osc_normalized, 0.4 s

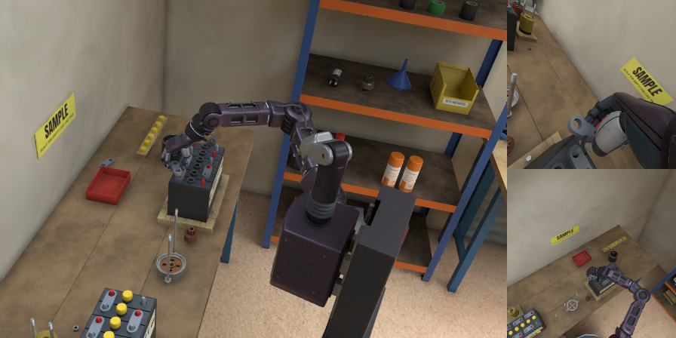R 546 -179 1016, 0 1 -100, 80 59 0, 20, tips 12 22 104, 20 54 105, 5 56 105, -8 35 47, -18 35 43. Base. Camera -104 966 2011, 26 -76 -59, -90 -41 13

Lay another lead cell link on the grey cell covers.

[-0.114, -0.551, 0.004, -0.002, -0.003, -0.394, 0.88, 0.000, 0.000, 0.000, 0.000, 0.000, 0.000, 0.000, 0.000, 0.000, 0.000, 0.000, 0.000, 0.000, 0.000, 0.000, 0.000, 0.000, 0.000]
